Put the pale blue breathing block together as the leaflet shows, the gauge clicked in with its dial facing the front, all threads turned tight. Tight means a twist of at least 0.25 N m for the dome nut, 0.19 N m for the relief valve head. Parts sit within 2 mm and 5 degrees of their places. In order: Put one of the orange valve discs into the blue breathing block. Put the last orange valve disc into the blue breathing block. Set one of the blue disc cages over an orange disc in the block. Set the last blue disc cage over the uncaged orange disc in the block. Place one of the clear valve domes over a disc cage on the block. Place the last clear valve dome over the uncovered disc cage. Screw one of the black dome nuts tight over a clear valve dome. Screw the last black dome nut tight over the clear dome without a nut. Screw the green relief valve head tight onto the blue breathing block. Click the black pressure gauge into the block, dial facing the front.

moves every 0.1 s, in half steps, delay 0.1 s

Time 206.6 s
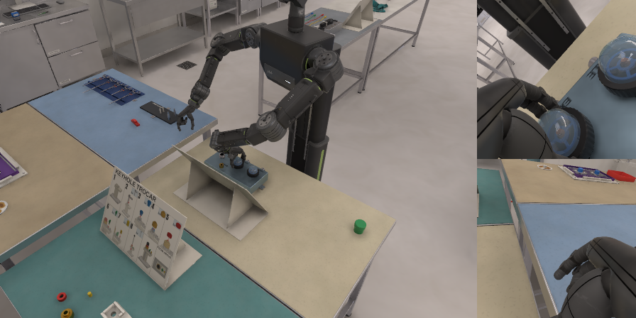C540 R434749603507588454401500485033t513508604i513570605m505537562r492534555l482533550e481675688 L500772562500600500424500434051t517492605i520427605m502429605r491464547l482465543e535690520

L504498498500502500500t500501500i499499500m501500500
L504498498500494500500t500501500i499498500m501499500
L504500498500458500500t499502500i500498500m501498500e515496470
L504500500500418500500t499502500i500498500m500498500
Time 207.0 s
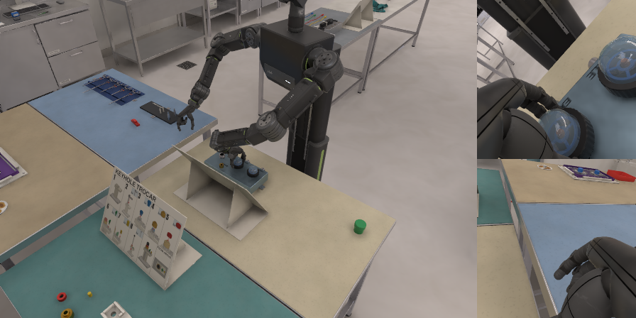C540 R434749603507588454401500485033t513508604i513570605m505537562r492534555l482533550e481675688 L500772562500600500425500434055t518494605i519425605m502428606r491464547l482465543e536690519

L504500500500390500500t499506500i500495500m500494500r500501501l500500501
L504498500500378500500t498506500m501494500r500501504l500501503e573506421
L504498500502376500500t497504500i500498500m502496500r500501503
L502496500502374502500m502498500r500501505l501502503
